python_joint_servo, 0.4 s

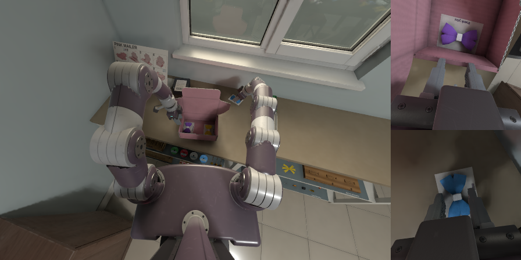R joints 13 87 -8 39 26 47 -80, 705 -269 30, 36 24 -90, 76 -64 14, 40. L joints -3 21 36 90 23 33 -108, 446 123 94, 0 -21 -98, -100 3 -1, 36. Torso joints 658. Base. Camera 10 3 756, 49 2 -87, 5 -100 0
right.servo_j([0.233, 1.519, -0.147, 0.679, 0.448, 0.819, -1.400])
right.gripper.move(0.040)
left.servo_j([-0.047, 0.372, 0.632, 1.579, 0.395, 0.578, -1.893])
left.gripper.move(0.036)
torso.move(0.658)
base.move(0.000, 0.000, 0.000)

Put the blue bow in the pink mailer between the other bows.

right.servo_j([0.229, 1.553, -0.151, 0.641, 0.449, 0.818, -1.394])
left.servo_j([-0.047, 0.373, 0.632, 1.579, 0.395, 0.579, -1.893])
